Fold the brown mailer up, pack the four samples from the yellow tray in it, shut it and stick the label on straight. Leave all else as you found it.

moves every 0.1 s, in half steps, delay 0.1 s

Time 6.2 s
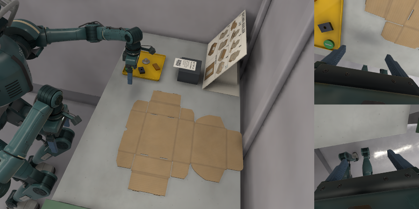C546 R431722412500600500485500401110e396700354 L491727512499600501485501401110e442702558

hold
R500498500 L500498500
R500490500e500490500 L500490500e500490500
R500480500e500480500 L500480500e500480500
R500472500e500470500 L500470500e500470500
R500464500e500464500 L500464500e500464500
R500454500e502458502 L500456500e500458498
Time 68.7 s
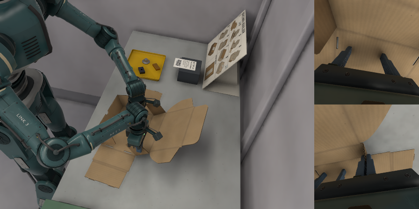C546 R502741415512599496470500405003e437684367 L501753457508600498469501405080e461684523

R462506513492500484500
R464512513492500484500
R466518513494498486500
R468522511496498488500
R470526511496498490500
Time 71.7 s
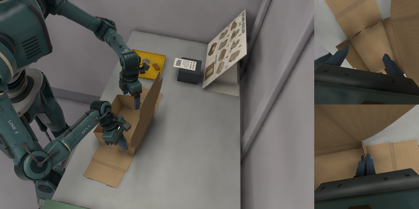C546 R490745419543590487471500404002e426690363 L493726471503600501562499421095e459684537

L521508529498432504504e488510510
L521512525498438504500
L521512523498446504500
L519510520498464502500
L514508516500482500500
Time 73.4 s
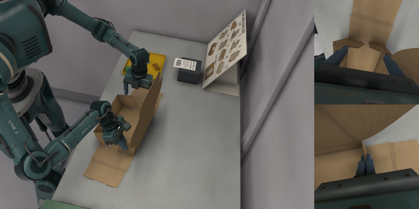C546 R490745419543590487471500404002e426690363 L499732479500600500594500466100e455687538

L502516498500500500487
L500514498
L500516498500500500479
L500518500
L500520500500500498483
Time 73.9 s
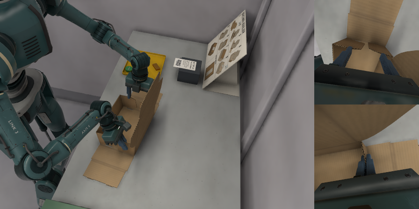C546 R490745419543589486471499404002e426690363 L500734478500600500594500466074e455688537

L498522502
L496524502
L496526502
L496532502500500502500
hold
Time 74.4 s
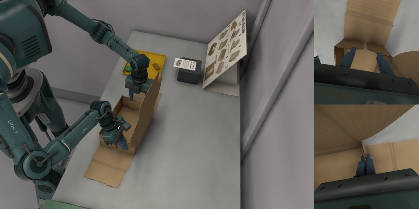C546 R490745419543589486471500404002e426690363 L500736478502600500594498466058e454688537

R498506500 L496532504
hold
hold
R498506500502500502522
hold
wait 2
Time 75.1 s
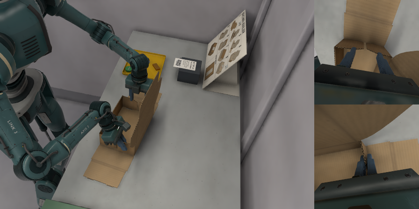C546 R489745419543589487471500404015e425690363 L501736478503600500594498466058e454688537

hold
hold
R498484498
R490454498e506484486
R482430492500500504500e507474476
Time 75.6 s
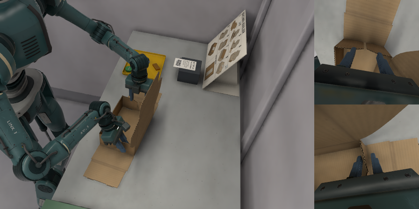C546 R488742419543590487471500404024e426689362 L501736478503600500594497466058e454688537

R472416481500500508500
R467432453502502516492
R464470415507504526500
R461502391509504534489
R459516383509504536500
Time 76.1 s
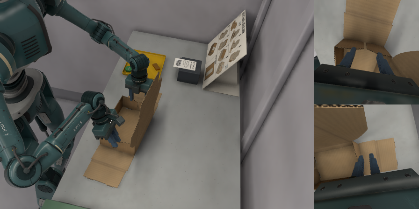C546 R479727405529595490469499405012e418678347 L501736478503600500594497466058e454688537

R461534399509502536492
R464560423509502534500
R469574447505504526500e478492487
R473572461502502514500 L494532504
R481554474500500506500
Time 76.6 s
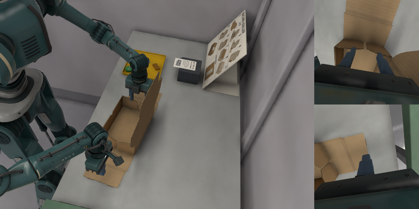C546 R468741383501600496467497406000e409673340 L501736478503600500594497466058e454688537

R494526488
hold
hold
hold
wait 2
R504502502
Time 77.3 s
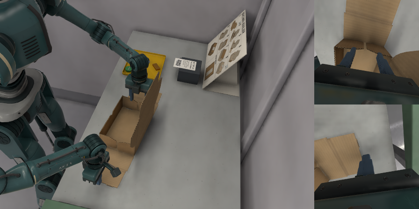C546 R466746381499600496467496406000e408673339 L501736478503600500594497466058e454688537

hold
hold
hold
R502526500
R500548500
R500546502
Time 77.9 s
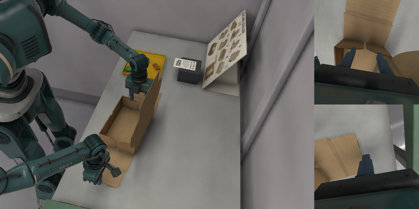C546 R466749381499600496467496406000e408675341 L501736478503600500594497466058e454689537

R504530504
R506514506
R506504510
R508506516
R508504518
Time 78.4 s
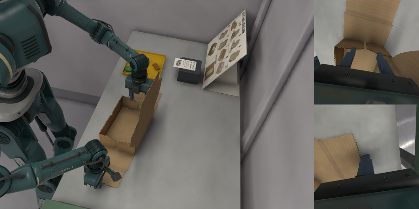C546 R466754382499600496467495406000e409678342 L501736478503600500594497466058e454688537

R508496516
R504486508504500500500
R506474512508500498500
R508468516512500496500
R511460524518500494500
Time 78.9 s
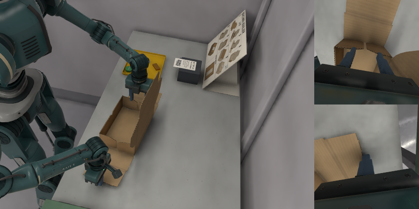C546 R467750384500600498467498406000e408676341 L501736478503600500594497466058e454688537

R513456532524500491514
R517458540528500491510
R517468542528500491524
R519484550530500489500
R519500550528500487527
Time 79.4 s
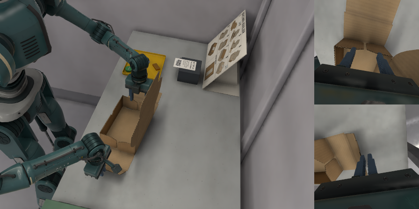C546 R470739390507598519468520408016e405672338 L501736478503600500594497466058e454688537

R519498544523504479500
R517488536517508470521
R519478540513512466500
R519478546513512470500
R515488530510506484500
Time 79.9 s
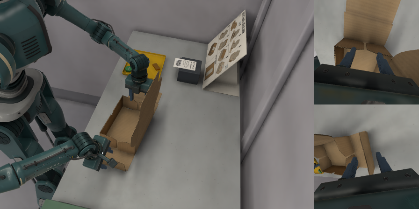C546 R474735402532588535470545415052e398673337 L501736478503600500594497466058e454689537

R508496512
hold
R502502500500500500500
hold
hold
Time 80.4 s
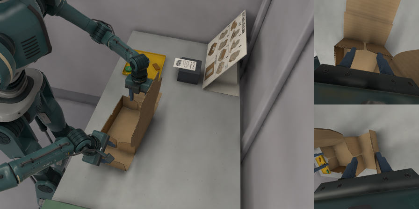C546 R475734405537585537471548417052e398673337 L501736478503600500594497466058e454688537

hold
hold
hold
R502504502
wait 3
R515502522504506488514
R525504543507512478522
R525506553505514474500
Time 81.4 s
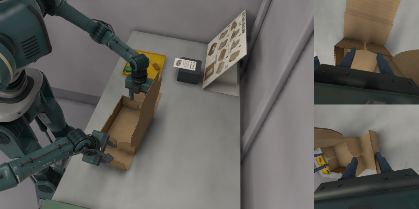C546 R476734408543582537472551419057e397677339 L501736478503600500594497466058e454688537

R523508551499514476507e495556538
R521508549496512482500
R521504547492510486488
R519502544490510488500
R517504540490508492500
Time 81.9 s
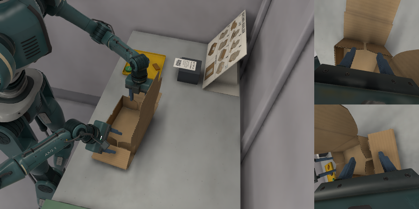C546 R482735421562573529473554420061e397692352 L501736478503600500594497466058e454689537

R515508530486504498500
R511510520482502504496
R506514510480500509500
R504520504476500511495
R504524500474500509500
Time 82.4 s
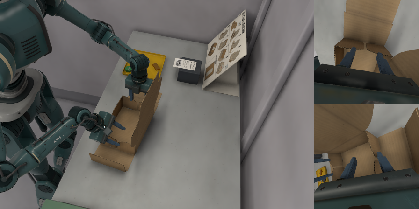C546 R484737427561578515470540413053e404699361 L501736478503600500594497466058e454689537

R500526498474500511493
R500526496472500511500
R500528494472500511488
R500524490478500509500
R498522488484500506482
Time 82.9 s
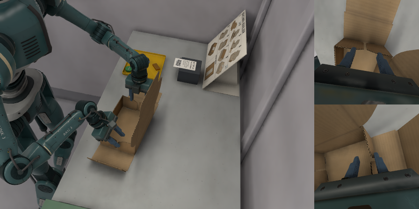C546 R483744426554584494468514406032e410702369 L501736478503600500594497466058e454689537

R498522486482500506500
R498520486482500506489e516500510
R500516488488500504500e510496502
R500514490
R500518494
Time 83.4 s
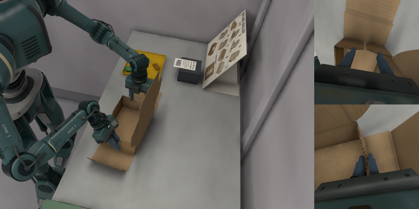C546 R482748422551584483468500405013e412701370 L501736478503600500594497466058e454688537

R500526498
R502520500
hold
R502508500500502502487 L494532504
R502508500
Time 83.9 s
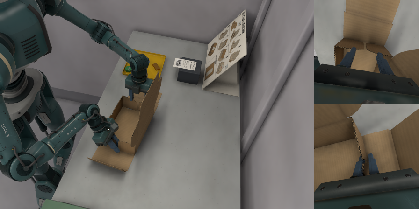C546 R482751422550585483468501405012e411702370 L501736478503600500594497466058e454688537

hold
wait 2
R500508496500498498500
hold
hold
R500518498502498498507
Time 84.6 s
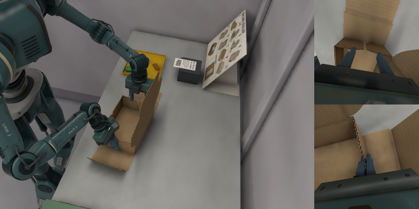C546 R482751423549585482467499406003e412702371 L501736478503600499594497466058e454688537

R502528500
R500538500
R500544498500500498500
hold
R500540496498500496515
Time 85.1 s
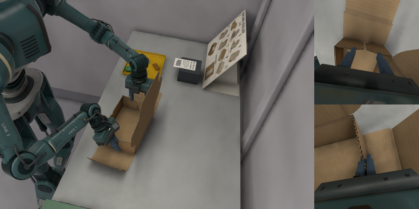C546 R482752423549586483467500405004e412702371 L501736478504600499594496466058e454688537

R502540496498500496509
R500540494
hold
hold
R500542494
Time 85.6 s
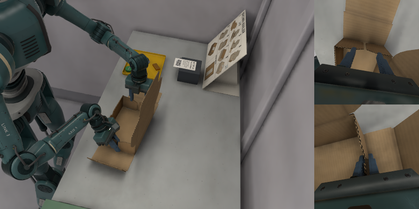C546 R483752423549586485468501405013e411702371 L501736478504600499594496466058e454688537

R500546494
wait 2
R500524494 L494496504
R500506494496502496487 L494466508502504508495
R500502494 L505462524500520504500
L511480542500538500485e507472540
L516494560502552500500
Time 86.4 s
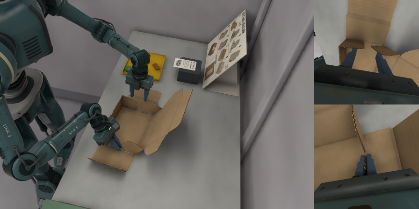C546 R482751423549586483468500405003e411703371 L500731482500600500590500456048e455685542

L522498569502562500486
L522498573502568502500
L524496579502574502482
L526498581504578500500
L528502583504580500485
